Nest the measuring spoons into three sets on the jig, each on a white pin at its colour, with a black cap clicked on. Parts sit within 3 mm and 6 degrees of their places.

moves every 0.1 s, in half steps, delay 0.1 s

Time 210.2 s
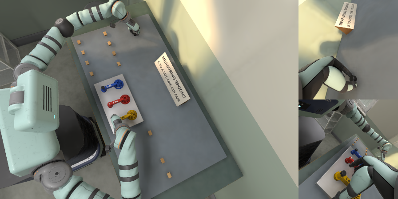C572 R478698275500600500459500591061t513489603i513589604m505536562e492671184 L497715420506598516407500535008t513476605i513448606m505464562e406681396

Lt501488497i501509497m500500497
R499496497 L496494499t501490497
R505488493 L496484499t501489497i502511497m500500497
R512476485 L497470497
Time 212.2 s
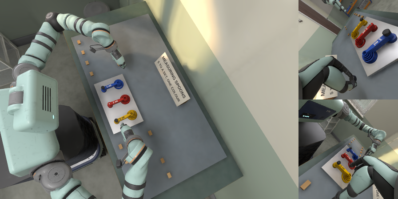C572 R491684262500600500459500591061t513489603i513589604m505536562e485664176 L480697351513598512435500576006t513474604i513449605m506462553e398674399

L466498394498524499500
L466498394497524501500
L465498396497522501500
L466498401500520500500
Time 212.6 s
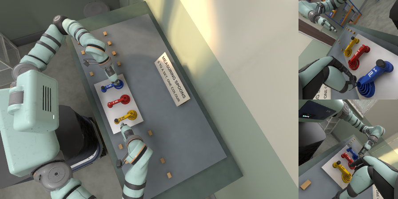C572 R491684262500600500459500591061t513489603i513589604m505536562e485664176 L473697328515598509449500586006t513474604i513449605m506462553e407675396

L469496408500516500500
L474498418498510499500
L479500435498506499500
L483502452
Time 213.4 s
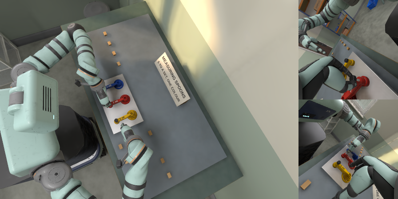C572 R491684262500600500459500591061t513489603i513589604m505536562e485664176 L465699303516598507459500591006t513474604i513449605m506462553e424676386

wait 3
R497498501
L497498503
hold
R497496501
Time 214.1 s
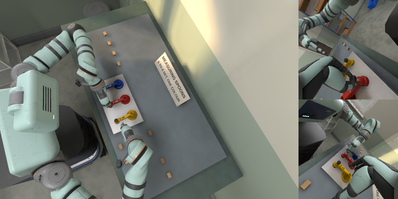C572 R491684262500600500459500591061t513489603i513589604m505536562e485664176 L465700303516598507459500591006t513474604i513449605m506462553e423677386

hold
hold
L500502500
L501508498499500497500
R497498501 L499510497
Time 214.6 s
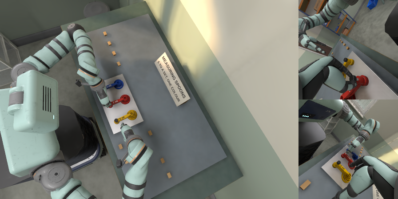C572 R491684263500600500459500591061t513489603i513589604m505536562e486664176 L466700303516598507459500591006t513474604i513449605m506462553e423677386

L498510499
L497508501
L496504501
hold
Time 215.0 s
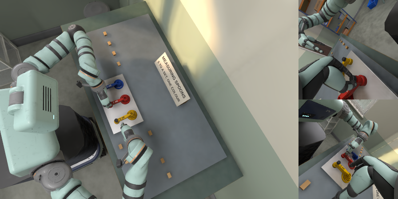C572 R491684263500600500459500591061t513489603i513589604m505536562e486664176 L466703303517598507459501591006t513474604i513449605m506462553e423679386

L498498499
Lt502489497
hold
Lt502491498i501507498
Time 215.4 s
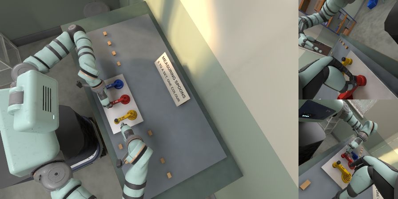C572 R491684263500600500459500591061t513489603i513589604m505536562e486664176 L466703303517598507459501591006t513474604i513449605m506462553e423679386

Lt500497499i500502499
Lt499501500i500499500
Lt499502500i500499500
Lt500502500i500499500
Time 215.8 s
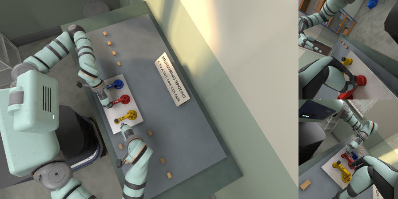C572 R491684263500600500459500591061t513489603i513589604m505536562e486664176 L466703303517598507459501591008t513475604i513447605m506462553e423679386

Lt500502500i500498500
Lt500505500i500494500m500500501
Lt500511500i500489500m500501504
Lt500509500i500490500m500500505
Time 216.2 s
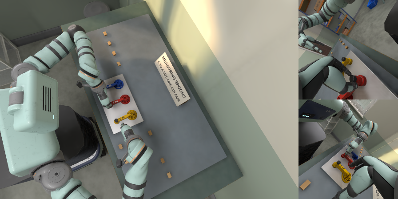C572 R491684263500600500459500591061t513489603i513589604m505536562e486664176 L466703303517598507459501591013t513479604i513443605m506462554e423679386

Lm500500505
Lm500500505
Lm500501504
L497496501t500501500
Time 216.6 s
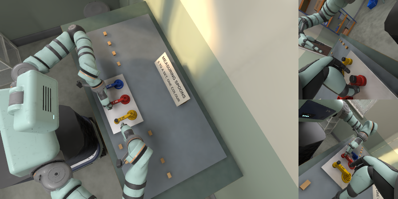C572 R491684263500600500459500591061t513489603i513589604m505536562e486664176 L466703303517598507459501591025t513486604i513435605m506463559e423679386

L497488501499500504500
L497482503497500508500
L493480513493500513500
L492482523491500518500
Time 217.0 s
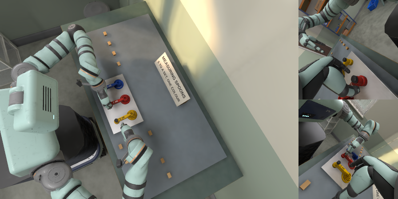C572 R491684263500600500459500591061t513489603i513589604m505536562e486664176 L465701304513599505459501591025t513487604i513435605m506464562e423679386

L491490526493500519500
L490496522495500515500
L490498516497500509500e487498508
L495498509
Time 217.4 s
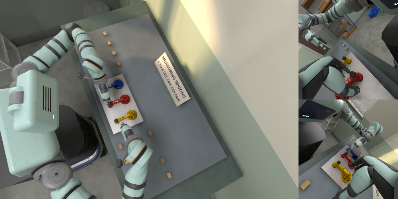C572 R491684263500600500459500591061t513489603i513589604m505536562e486664176 L463699309501600500459501591025t513487604i513435605m506464562e419679389

L497498503
hold
hold
L497500501
L497502501
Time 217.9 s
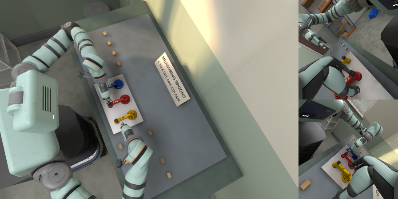C572 R491684263500600500459500591061t513489603i513589604m505536562e486664176 L463700309500600500459500591025t513487604i513435605m506464562e418679390

L498504499
L498506499
L497508501
L499514504
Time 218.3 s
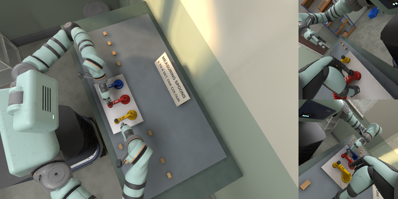C572 R491684263500600500459500591061t513489603i513589604m505536562e486664176 L463701309500600500459500591025t513487604i513435605m506464562e418679390

L499518504
L499520504
L501522504
L501518504
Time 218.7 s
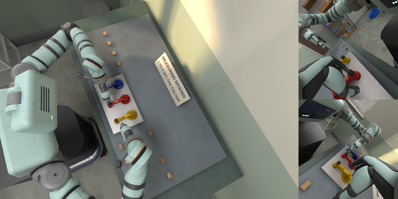C572 R490684262500600500459500591061t513489603i513589604m505536562e486664176 L463701309502600498459502591025t513487604i513434604m506464562e417680390

L500496500
L501476498i500501502
L499472497
Li500501500
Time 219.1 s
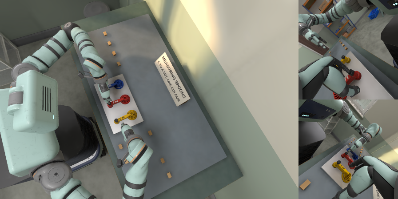C572 R491685263499600500459500591061t513489603i513589604m505536562e486664176 L463700310500600499459501591025t513487604i513434605m506464562e418679390

L494492500502500501500i500500499
hold
L499498502t500502500i500498500
L497494509t500507500i500493500
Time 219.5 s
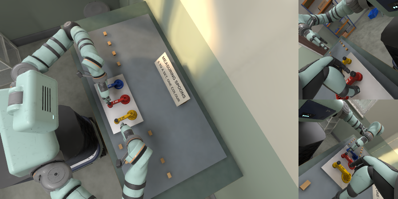C572 R491684263500600500459500591061t513489603i513589604m505536562e486664176 L463698309500600500459500591025t513487604i513435605m506464562e418678390

L493486521t500513500i500487500
L484478543t500517500i500484500
L478474567t500518498i500483498
L472470584t500512498
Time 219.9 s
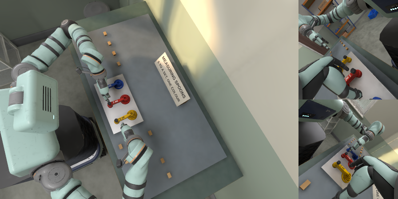C572 R491684263500600500459500591061t513489603i513589604m505536562e486664176 L462696315500600500459500591043t512499605i513422606m506464562e414676392

L471466594
L470466595
L472468590
L476472574
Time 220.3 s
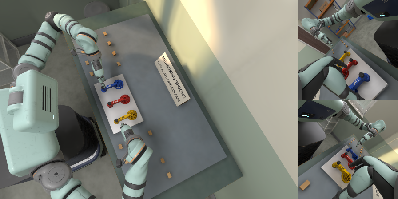C572 R491684263500600500459500591061t513489603i513589604m505536562e486664176 L456690332500600500459500591060t512510603i513411604m506464562e396672399

L479478558
L488484540
L492490523
L495494509
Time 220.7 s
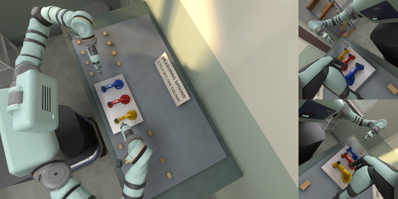C572 R491684263500600500459500591061t513489603i513589604m505536562e486664176 L451684348500600499459500591060t512510603i513411604m506464562e385668401

L497496503
hold
hold
hold
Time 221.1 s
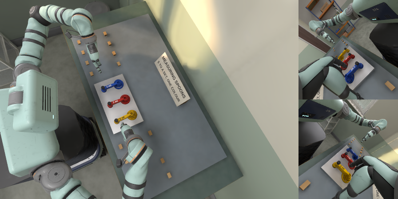C572 R491684263500600500459500591061t513489603i513589604m505536562e486664176 L451684349500600500459500591060t512510603i513411604m506464562e383667401

hold
hold
hold
hold
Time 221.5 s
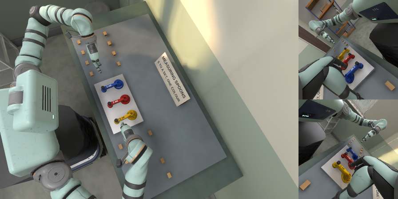C572 R491684263500600500459500591061t513489603i513589604m505536562e486664176 L451684349500600500459500591060t512510603i513411604m506464562e384667401

hold
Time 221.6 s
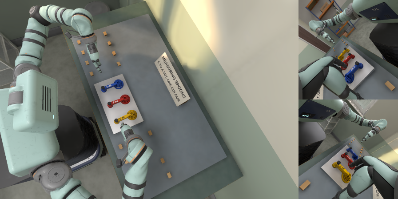C572 R491684263500600500459500591061t513489603i513589604m505536562e486664176 L451684349500600500459500591060t512510603i513411604m506464562e384667401

hold
hold
hold
hold
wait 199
done
